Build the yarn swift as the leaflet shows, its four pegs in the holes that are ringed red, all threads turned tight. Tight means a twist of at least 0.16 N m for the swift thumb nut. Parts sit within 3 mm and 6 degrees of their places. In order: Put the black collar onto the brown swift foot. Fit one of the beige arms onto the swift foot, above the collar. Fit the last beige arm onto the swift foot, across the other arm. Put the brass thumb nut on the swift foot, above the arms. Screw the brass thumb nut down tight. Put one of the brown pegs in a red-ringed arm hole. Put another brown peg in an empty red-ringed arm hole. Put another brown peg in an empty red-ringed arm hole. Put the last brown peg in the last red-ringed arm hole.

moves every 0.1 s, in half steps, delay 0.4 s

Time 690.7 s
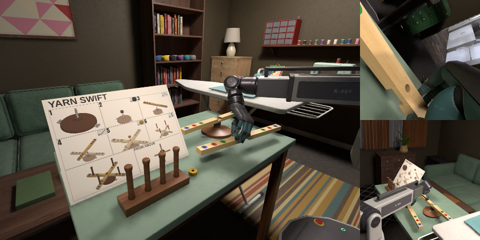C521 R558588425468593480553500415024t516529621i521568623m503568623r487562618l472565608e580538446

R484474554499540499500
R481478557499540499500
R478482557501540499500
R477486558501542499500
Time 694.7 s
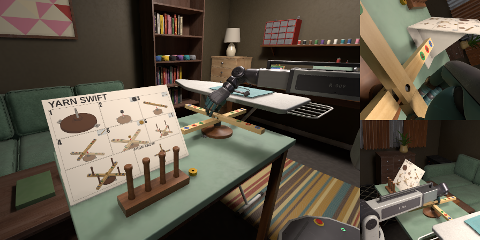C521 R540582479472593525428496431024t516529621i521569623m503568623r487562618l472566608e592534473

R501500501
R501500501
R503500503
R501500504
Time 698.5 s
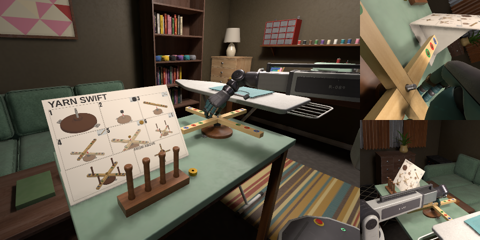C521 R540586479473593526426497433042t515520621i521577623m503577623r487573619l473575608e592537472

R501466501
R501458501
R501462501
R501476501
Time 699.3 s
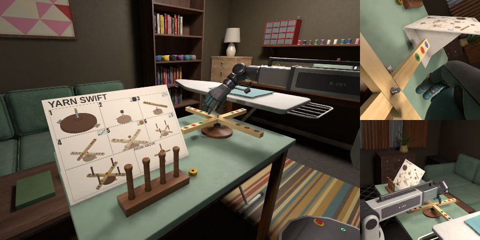C521 R540577479473593526426497433051t515515622i521581623m503581623r487580619l473582606e592530472

hold
Rt500497500i500503500m501501500r500499500
Rt500490501i501511499m501507500r500490498l500495501
Rt500481500i502518497m502516500r501472488l503476498
Rt500479500i502519496m502521500r503460472l507459485
Rt500485499m502517499r504465468l508461470
Rt500492499l505476471
Rl503490479
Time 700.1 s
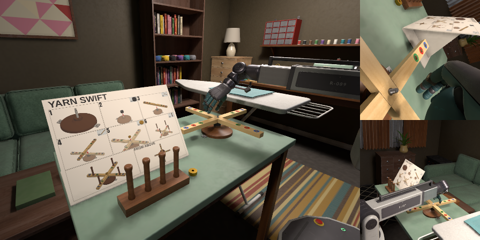C521 R540577479473593526426497433057t515512623i521584623m504582623r487578619l473581607e592529472

Rr500498496l502497493
R497498500t500502500i500499500m500498500r500498493l502499494
R488492484497506500500t500505500i500496501m500494500
R478488463495516497500t500509500i500493502m500491500
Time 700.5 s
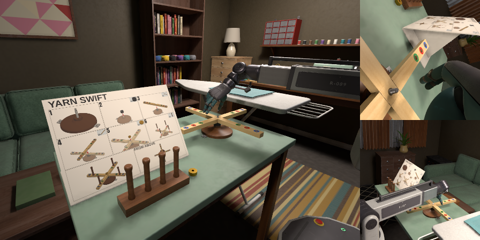C521 R540577479473593526426497433093t515491622i523603619m506604623r491535587l480536582e592529472

R464486433493526493500t500510500i500491503m500489500
R456486405491534492500t500511500m500489500
R459494390489540494500t500511500i500493502m500489500
R463506383488544492500t500511500i500492501m500489500
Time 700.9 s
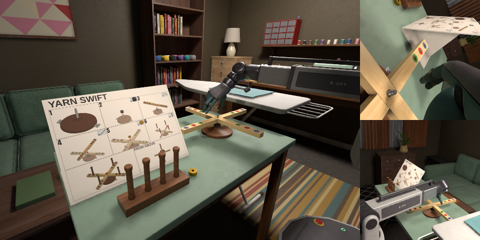C521 R539576478473593525425496434093t515492622i523602620m506602623r491532580l482533571e591529471

R468516382486544493500t500509500i500491501m500495500
R469520381486544496500t500507500i500495500m500495500
R473524382486542496500i500496500
R473526382486542496500t500498500i500496500
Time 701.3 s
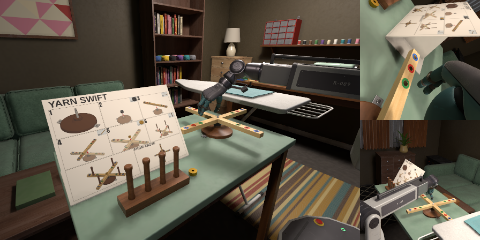C521 R531574459485596525411498454071t515505622i523592622m506589623r491532579l482533570e584526451

R472528384486544499500t500499500
R470530385484544500500t500497500i501500500m500499500
R467530387484544500500t500507499i500497500m500495499r500499497l500499499
R466532389486542502500t500501500i501500500m499500500r500500499l500500501
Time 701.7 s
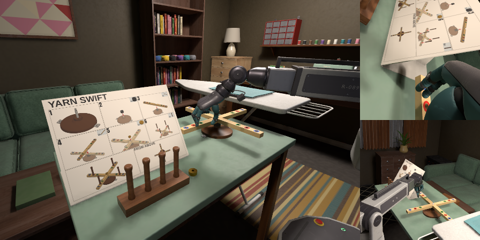C521 R525578433496598519401499485053t515515622i523584623m506581623r491532579l482533570e578529426

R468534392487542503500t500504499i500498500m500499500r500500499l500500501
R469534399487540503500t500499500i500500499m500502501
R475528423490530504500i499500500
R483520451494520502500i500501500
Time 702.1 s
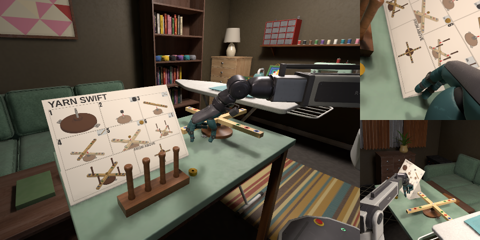C521 R518585408501600510401500517051t515514622i524581623m506579623r491532579l482532570e571533402

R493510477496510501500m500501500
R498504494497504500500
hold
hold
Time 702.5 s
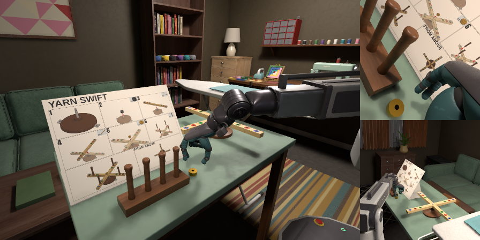C521 R512592387500600502410500543049t515516622i524580623m506579623r491532578l482532570e563539381

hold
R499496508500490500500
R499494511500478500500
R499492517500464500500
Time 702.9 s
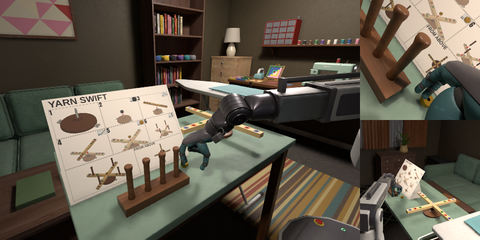C521 R511593383500600500412500547050t515516622i524580623m506580623r491532578l482532570e562540378

R497490521500452500500
R494490524499446501500
R494490524499444501500
R493492522499444501500
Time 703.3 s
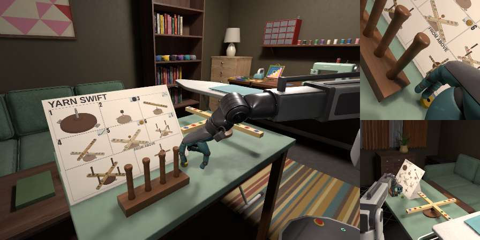C521 R511593384500600500408500540050t515516622i524580623m506580623r491532578l482532570e562540380

R492494521500444500500
R490498519500444500500
R489500518500444500500
R486502518500442500500
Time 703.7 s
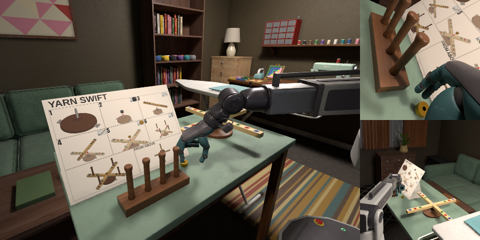C521 R510591388500600500400500504050t515516622i524580623m506580623r491532578l482532570e563539392

R485502516500442500500
R486506515500446500500
R488510513499450501500
R491510514497460500500
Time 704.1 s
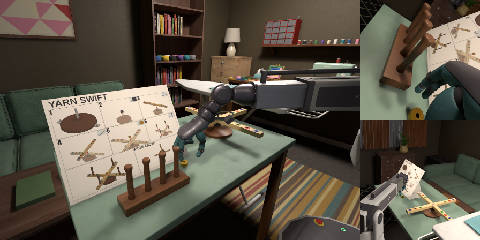C521 R508590391500600500405500468050t515516622i524580623m506580623r491532578l482532570e557538404

R494508508499472499500
R497504505501486499500
R500500503500496500500
hold
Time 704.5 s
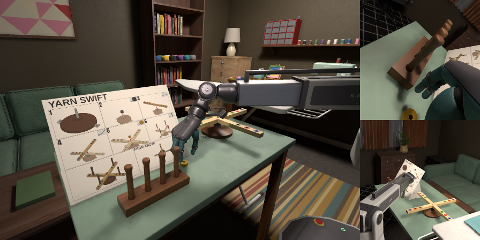C521 R505592395500600500429500430050t515516622i524580623m506580623r491532578l482532570e547539414

hold
R498516504t500501500i500498500m500498500
R500530506t499500500i500499500
R501536507t500511499i499494500m500494499r500499498l501500499
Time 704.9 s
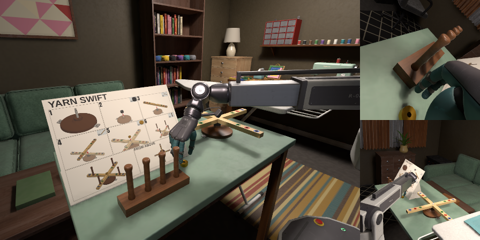C521 R504593395500600500439500421050t515516622i524580623m506580623r491532578l482532570e543540417

R501532507t499500500i500498500m500498500r500500499l500500501
R500520506t500502500i500497500m500498500l500500501
Rt501508498i500494499m500494498r500499498l501500500
Rt500498500i500499500m500499500r500499500l500500501
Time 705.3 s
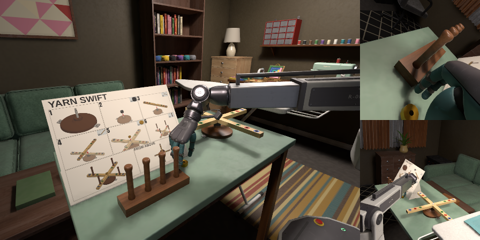C521 R504596396500600500438500421048t515516622i524579623m506579623r491532578l482532570e543543417

Rt500499500
Rt500498501i500501500m500501501
Rt500505500i500496500m500496500l501501500
Rt500508500i500492500m500495500r500500499
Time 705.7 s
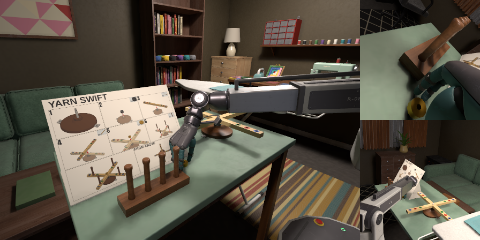C521 R504601397500600500438500421039t515521621i523575623m506575623r491532578l482532570e543547418

Rt500504500m500495500
Rt500503500m500495500
Rt500503500i500497500m500495500
hold
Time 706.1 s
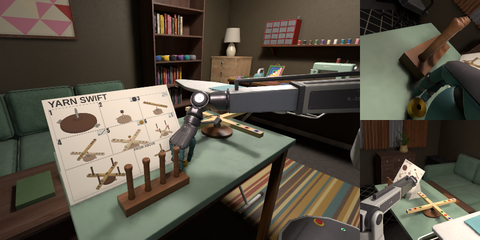C521 R504601397500600500438500421037t515522622i523574623m506573623r491531579l481532571e543547418

Rt500501500i500499500m500499500
Rt500505498i500498499m500497498r500500497l501500499
Rt501506498r500499496l501499496
R501496501t501508498i500496499m500495498r500499496
